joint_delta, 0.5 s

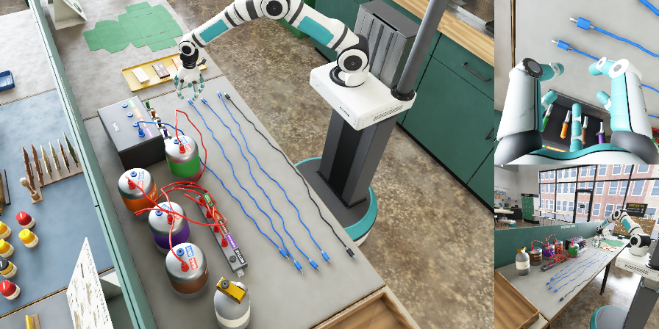R joints 38 53 75 0 45 -100, 597 -423 131, 10 -8 -99, 48 88 -2, 74, tips 0 -45 147, 43 -14 146, 27 37 146, -26 37 147, -43 -14 147. Torso joints 747. Base. Camera 1008 910 1285, -30 -56 -78, -88 47 0

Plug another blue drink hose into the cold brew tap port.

R508597382499595388501t500500500i500500500m500500500r499501499l499500501 B500500500
